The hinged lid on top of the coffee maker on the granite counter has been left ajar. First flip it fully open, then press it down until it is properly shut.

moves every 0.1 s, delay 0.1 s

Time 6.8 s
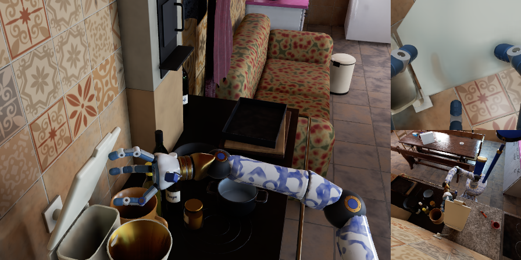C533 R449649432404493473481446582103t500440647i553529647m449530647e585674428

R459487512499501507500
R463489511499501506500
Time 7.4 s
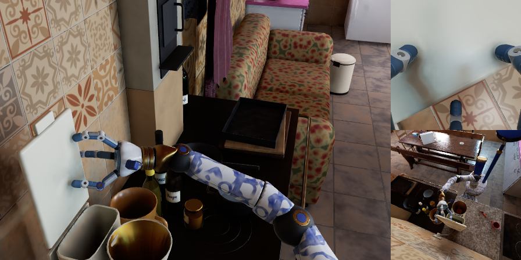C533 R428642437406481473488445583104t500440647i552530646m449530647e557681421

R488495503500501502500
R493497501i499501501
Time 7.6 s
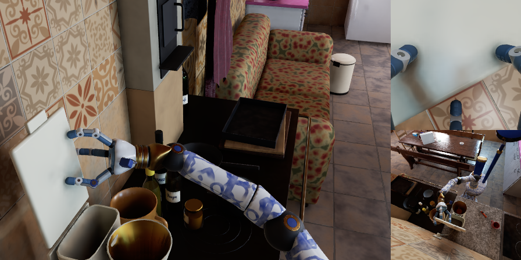C533 R426641438406480473488445582105t500438646i553531646m449530647e552682418

hold
R496500501t500504501i498500501
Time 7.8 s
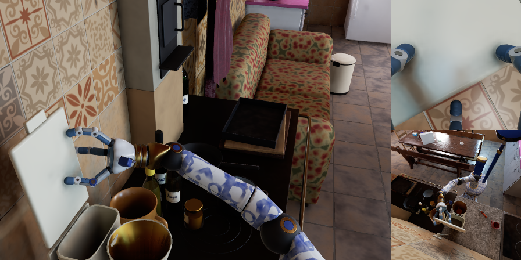C533 R426641438406480473488445582106t500437646i553531646m449530647e551682417

hold
Rt500505501
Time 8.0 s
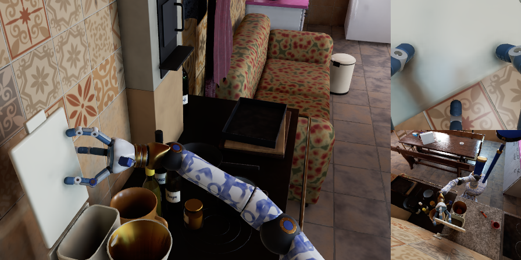C533 R426641438406480473488444582106t500437646i553530646m449530647e551682417

R496500499t500506501
R496500495499499503500i497500501
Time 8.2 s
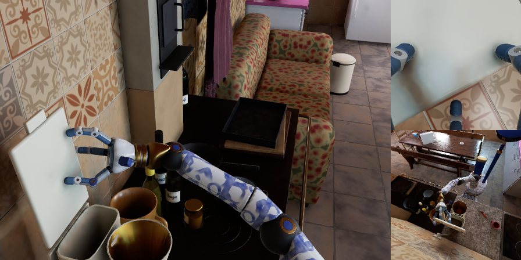C533 R426641438406480473488445582106t500437647i553531646m449530647e551682417

R497498490499497506500t500507500
R498497485500495508500i499499500
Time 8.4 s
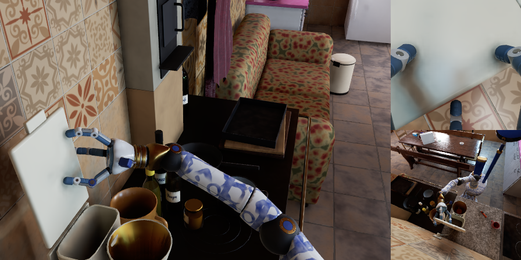C533 R426640435408475469488445582102t500442647i551531647m449530647e551684417

R501495481500493510500t500504500i501499500
R506491483500494510500t500499500
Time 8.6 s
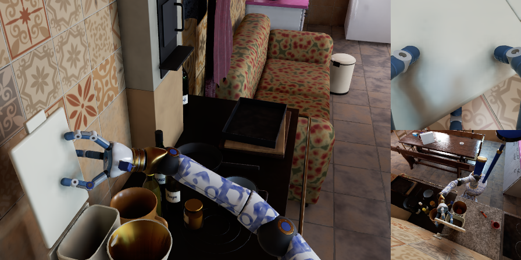C533 R426640431411470466487444582100t500444647i551530647m449530647e549686418

R510486487502495510500t500497500
R515481491504496508500
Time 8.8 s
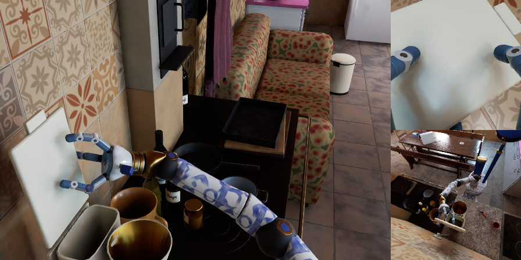C533 R428636428415464462489442581102t500443647i551530647m448530647e550688419

R518477492505497507500t500498500
R525472491507497505500
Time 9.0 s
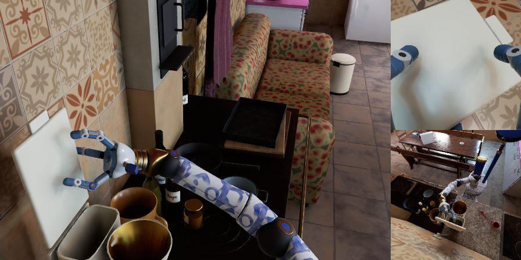C533 R432632427417461459490439579104t500441647i552530647m446532646e551687419

R530471490508496503500t500499500m503498501
R536473488510496499500
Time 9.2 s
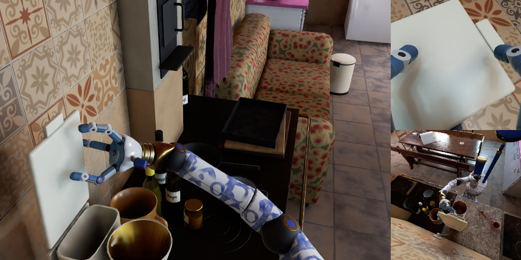C533 R438626425419462455489434575105t500441647i552530647m446531646e555684420

R539476486512497496500m504497501
R540484486513499492500m504497500
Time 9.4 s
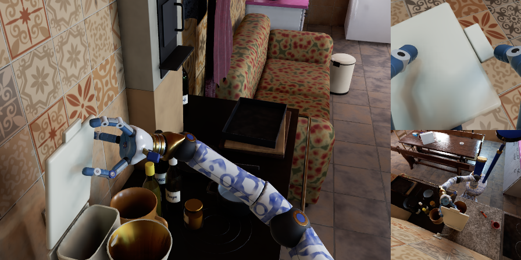C533 R446621423419468450486428568104t500440647i552530647m447531647e562678422

R536494486513500488500
R532503487512501485500m503498500
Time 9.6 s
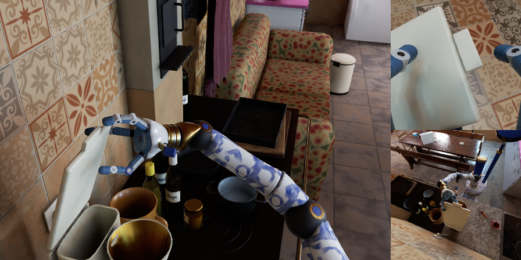C533 R454619420417480448480423561103t500440647i552530647m449529647e571672423

R529508488511501484500m502499500
R527513489510502484500
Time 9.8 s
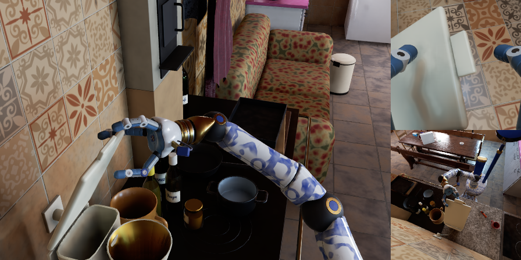C533 R461621417415493448472421555102t500440647i552530647m449529647e579666422

R525517489510502484500m501500500
R524520489510503484500
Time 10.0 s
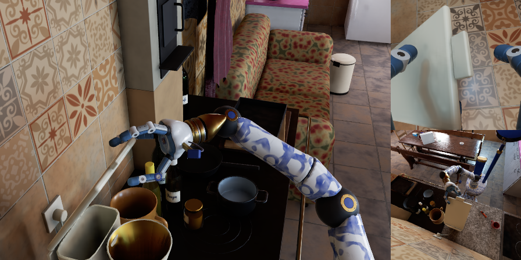C533 R466626415414507450464421550102t500440647i552530647m450529646e586661419

R523522488510503484500
R523524488510504484500m500500501
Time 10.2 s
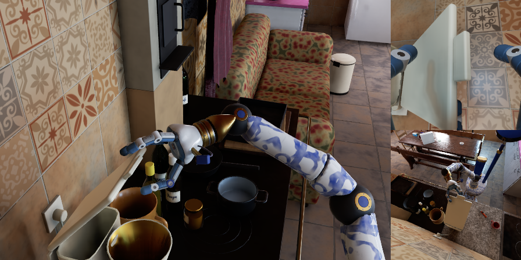C533 R471631413414520453457422545102t500440647i552530647m450529646e592656416

R521526489510504484500m499500501
R519528489509505483500m499500500
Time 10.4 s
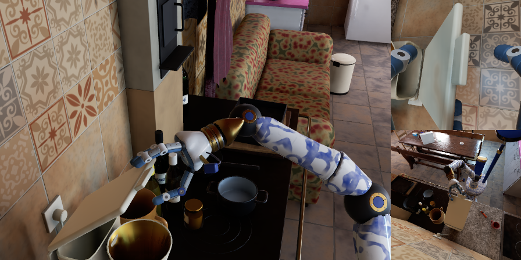C533 R476637411415533458450424541103t500440647i552530647m449530647e598652412

R517529489508505483500
R514529490508505483500
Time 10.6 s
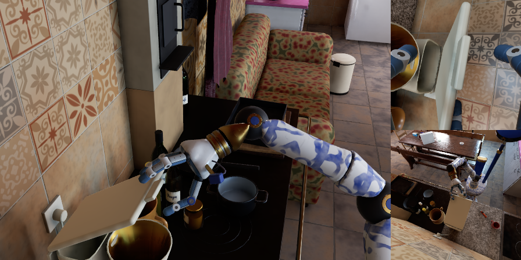C533 R480643409419546464442428539103t500440647i552530647m449530647e602647407

R511530492508505483500m499500500
R508530493507505483500
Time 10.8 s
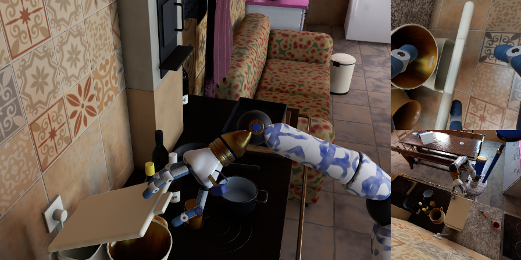C533 R483650408424557470436433537103t500440647i552530647m449530647e603644402

R506531493507505483500
R503532494507505484500
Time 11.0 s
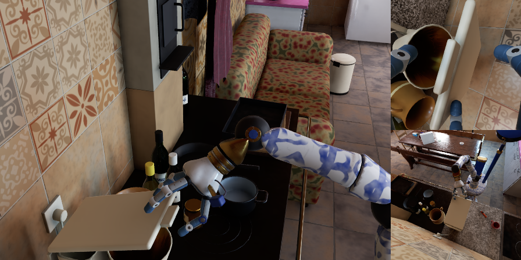C533 R485659406432570478428441537103t500440647i552530647m448530647e602641397

R502531495505505484500
R502527496504504486500
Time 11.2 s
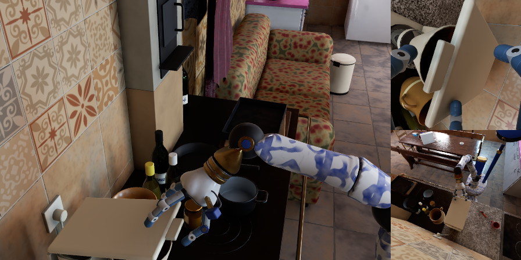C533 R485664405438576482424447537103t500440647i552530647m448530647e599639393

R501523496504504489500
R501518497503503491500
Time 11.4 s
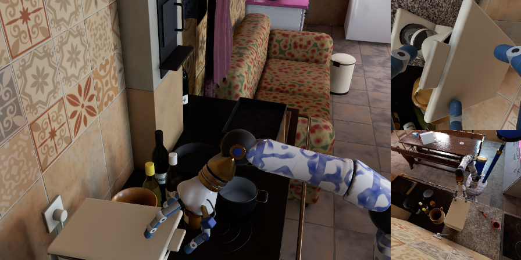C533 R486670405444582486421452538103t500440647i552530647m448530647e597637391

R501514498501503493500
R501511499501502494500
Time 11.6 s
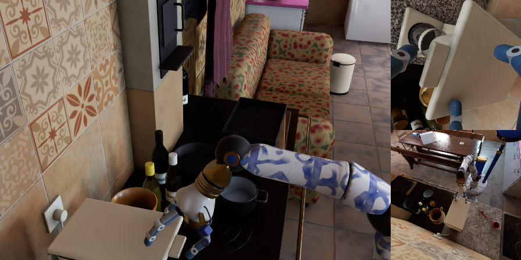C533 R486673404448585488419456539103t500440647i552530647m449531647e595637390

R501509498501502495500
hold
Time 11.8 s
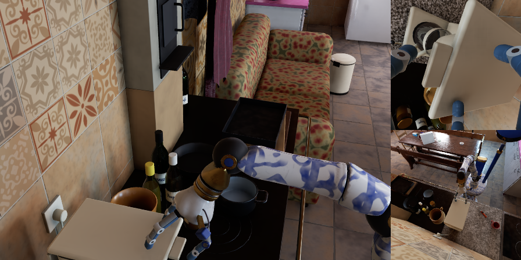C533 R487674404450586490418458539104t500440647i552530647m450535646e594636388

R499506500m499495501
hold
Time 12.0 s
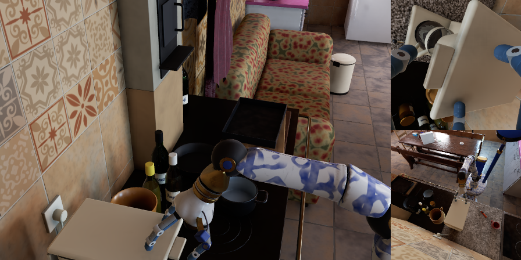C533 R487674404451587492418458539104t500440647i552530647m450536646e594636388

Rm499493501
R499503500m498492502
R501496499m498491502
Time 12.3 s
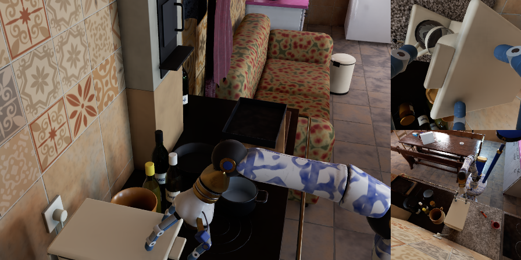C533 R487674404451587492418457539104t500440647i552530647m450536646e594636387

R504488498t500497500i503502500m495492502
R509478497t500491500i508505500m489495501
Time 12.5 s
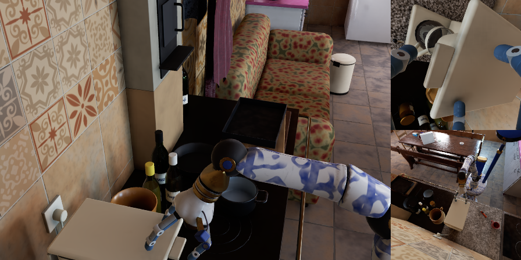C533 R487672404451587491418458539104t500440647i552530647m448529647e594636387

R515472496t500486500i512507500m487506500
R523472495499501500500t500486500i514508499m486511499e511493483
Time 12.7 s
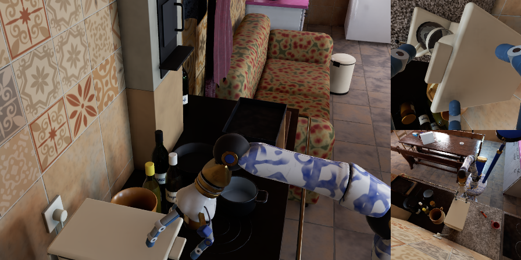C533 R490668403451587490418459540114t500434647i556533647m442529648e595635386

R529475495t500486500i512507499m489511499
R532478494500502499500
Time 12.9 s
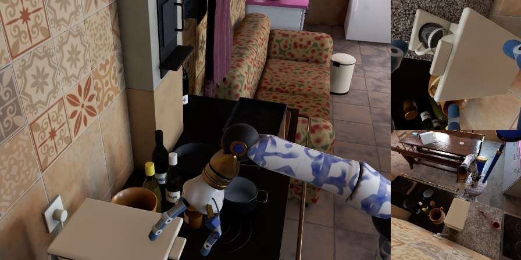C533 R495662402451587490419459541135t500425647i565538647m434536647e599634381

R532479494
R530481494500501499500
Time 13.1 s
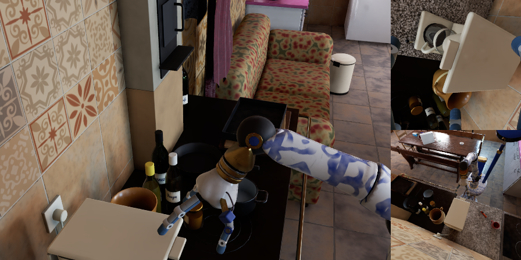C533 R502657401451587492419459542142t500418647i570541646m429541647e604633378

R527483495499501500500
R521487496499501500500
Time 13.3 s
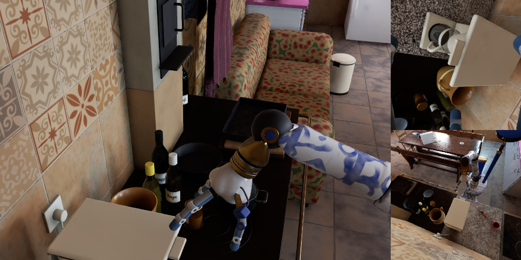C533 R508653400451587492420458543142t500418647i571541646m429541647e608633378

R515490497500501499500
R508495498
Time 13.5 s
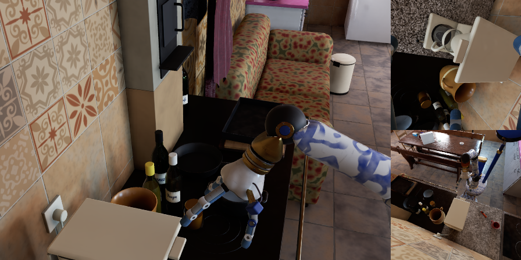C533 R512650400451587492420458544142t500418647i571541646m429541647e611633378

hold
hold
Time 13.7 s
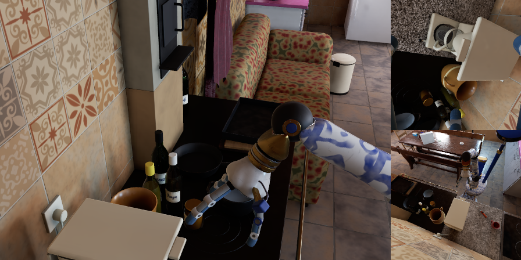C533 R514649399451587493420459544142t500418647i571541646m429541647e611634378

hold
hold
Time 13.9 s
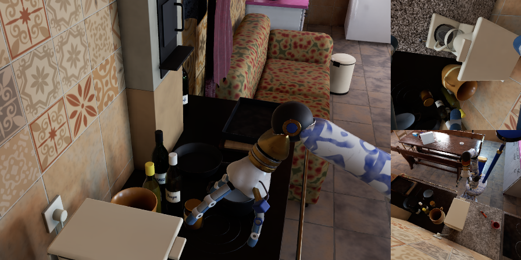C533 R514649399451587492420459544142t500418647i571541646m429541647e611633378

hold
hold
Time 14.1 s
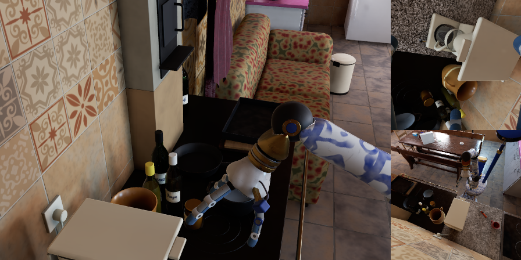C533 R514649399451587492420459544142t500418647i571541646m429541647e611633378

hold
hold
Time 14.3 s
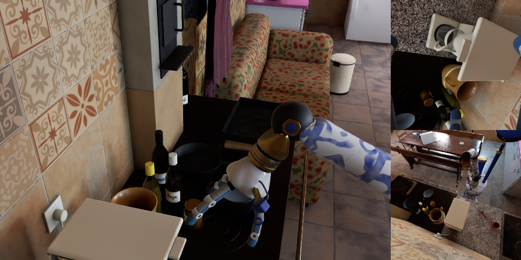C533 R514649399451587492420459544142t500418647i571541646m429541647e611633378

hold
hold
